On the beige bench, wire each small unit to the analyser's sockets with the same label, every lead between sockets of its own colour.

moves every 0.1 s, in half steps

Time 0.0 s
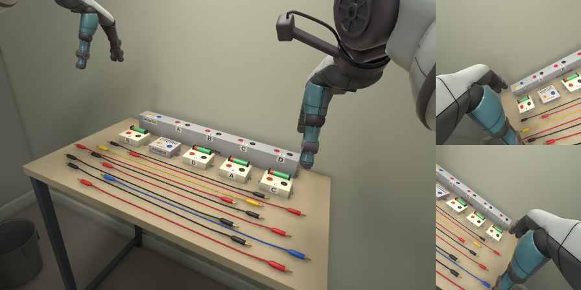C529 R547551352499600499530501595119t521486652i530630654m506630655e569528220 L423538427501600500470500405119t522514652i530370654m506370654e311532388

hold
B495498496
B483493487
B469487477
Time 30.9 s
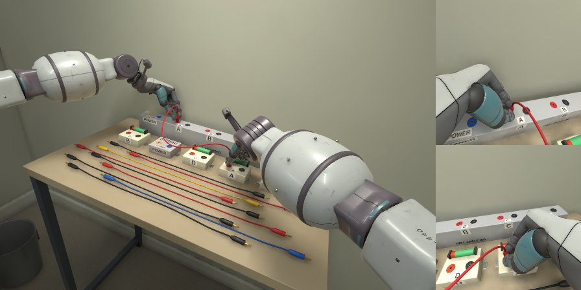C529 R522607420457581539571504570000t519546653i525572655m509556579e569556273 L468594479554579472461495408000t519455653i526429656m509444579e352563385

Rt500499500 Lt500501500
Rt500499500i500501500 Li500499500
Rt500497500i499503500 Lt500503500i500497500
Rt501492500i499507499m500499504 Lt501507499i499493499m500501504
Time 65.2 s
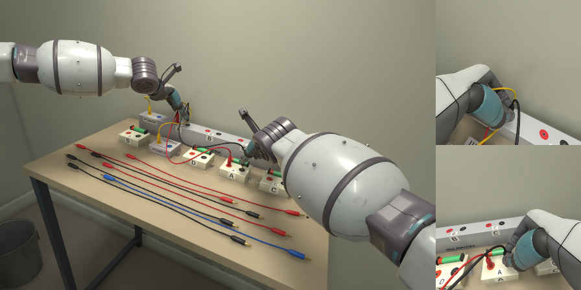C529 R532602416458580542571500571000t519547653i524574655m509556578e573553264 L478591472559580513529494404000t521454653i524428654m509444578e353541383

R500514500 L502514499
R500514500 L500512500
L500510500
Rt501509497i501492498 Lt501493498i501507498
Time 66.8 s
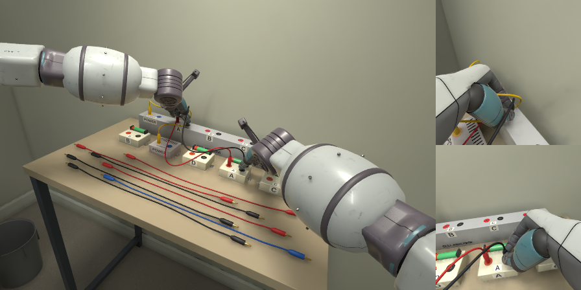C529 R533608415458580543571499571000t522549653i525573655m509556578e573556264 L478595471547579539569494428000t521452652i525428655m509444578e369539382

R497506503 L503530503498498501500
R497504503 L503536503
L503540503
L502540504
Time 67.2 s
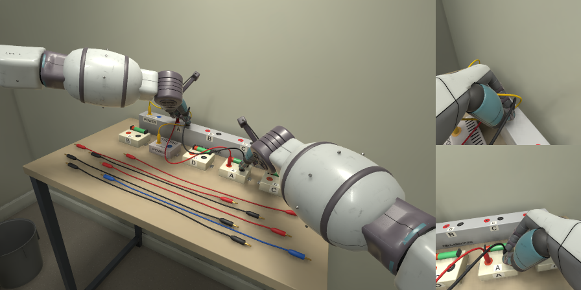C529 R532607415458580543571499570000t521550653i525574655m509556578e573555264 L479596471547579540570495429000t522453653i525429655m509444578e369540383

L502536504
L502524504
L503514503
L503512503
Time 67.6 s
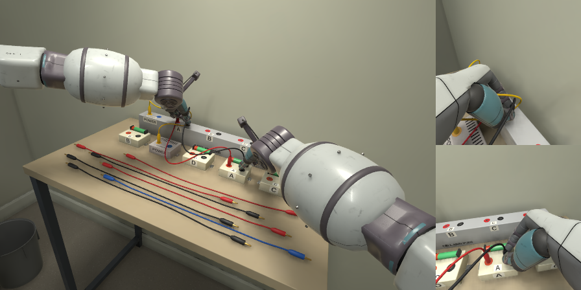C529 R532607415458580543571499570000t521550653i525574655m509556578e573555264 L479595471546579539570495429000t521453652i525429655m509444578e369540383

hold
L501514502
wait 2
L501516502
L501520502
L501526502e502504499
L502534504
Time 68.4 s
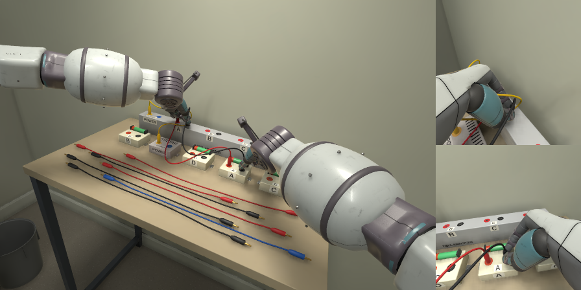C529 R532607415458580542571499571000t521550653i525574655m509556578e573555264 L479595471546579539570495429000t521453652i525429655m509444578e370540383

L502540504
L502546504
L501546502
L499544503
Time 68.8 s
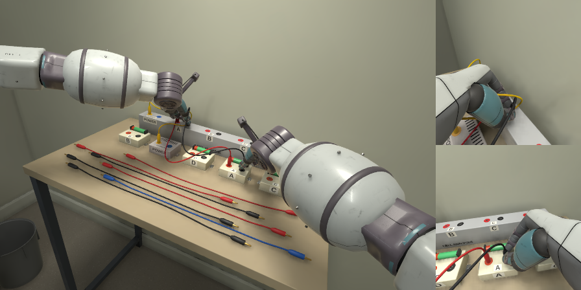C529 R532607415458580543571499570000t521550653i525574655m509556578e573556264 L478596471547579540570495428000t523453653i525429654m509444578e369541383

L499544507
L500544511
L507544510
L510544509
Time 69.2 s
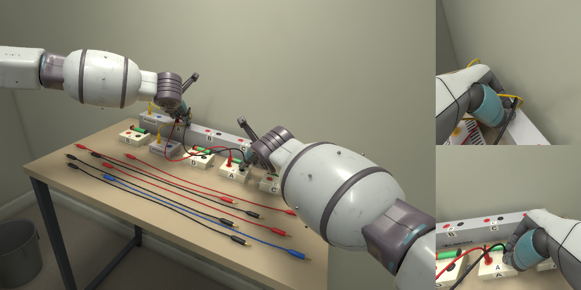C529 R532607415458580543571499570000t521550653i525574655m509556578e573556264 L478596471547579540570495428000t524454653i525430654m509444578e369541383

L510544502
Rt504514495 L506540499
L503526501
L502510504e504494498
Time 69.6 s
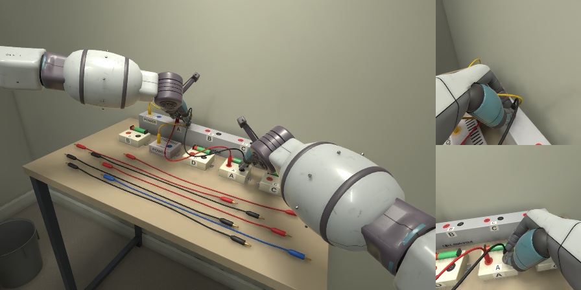C529 R532607415458580543571499570000t521550653i525574655m509556578e573556264 L479596470546579540570495429000t523453653i525430654m509444578e369541383

L502508504
L502510504
hold
hold
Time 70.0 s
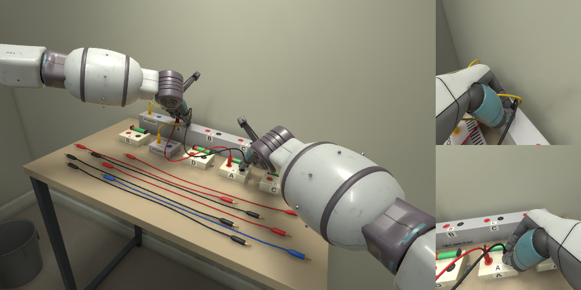C529 R532607415458580542571499571000t521549653i525574655m509556578e573555264 L479596471546580539570494429000t522453653i524430654m509444578e370540382

L501508502
L501506502t500490497i501508497m500500502
Lt500501499i500499499m500501509
L501506502t499508500i499492500m500500509
Lt499510501i499491501m499501512
Li499491501m499500509
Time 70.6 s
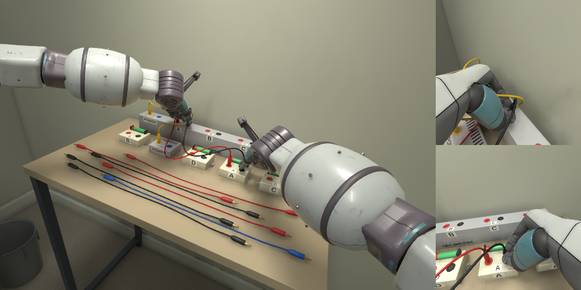C529 R533607415458580542571500571000t521549653i525574655m509556578e573555264 L479596470546580539570494429004t521460653i524425654m509445588e370540382

Lt500504500i499493501m499501507
Lt500501500m500499505
Li498494501
L496502506
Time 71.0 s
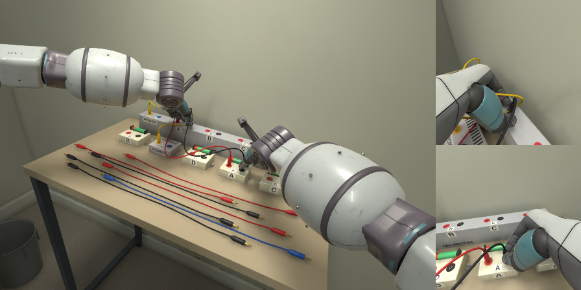C529 R533607415458580542571500571000t521549653i525574655m509556578e573555264 L479596470546580539570495429009t521464653i524422654m508446596e370540382

L497496508t500499500
L498488510501498497500m500500499
L499482512i499494501
L498480512501500497500m500500498
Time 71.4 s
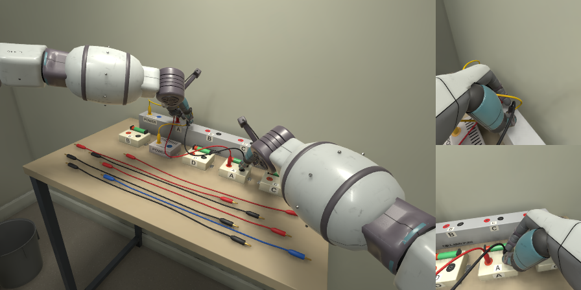C529 R533607415458580542571500571000t521549653i525574655m509556578e573555264 L479593471546579540571494430010t521463653i523420655m509446595e370539382

L500486509
Li499497501m499500498
hold
Li499499500
Li499500500
Lt500498500i500505499
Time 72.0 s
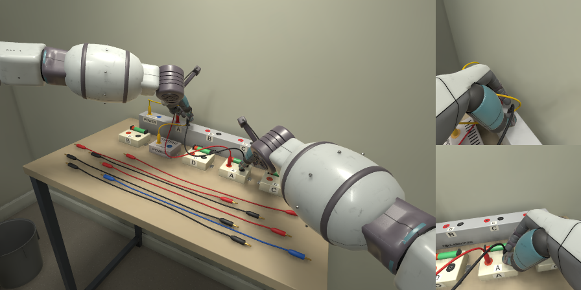C529 R533607415458580542571500571000t521549653i525574655m509556578e573555264 L479592472547579540571494429010t521463653i523419656m508446593e370539382

Lt500495500i501508500
Li501508499
Lt500495500i501507500
Lt501500500i501507500m501500500
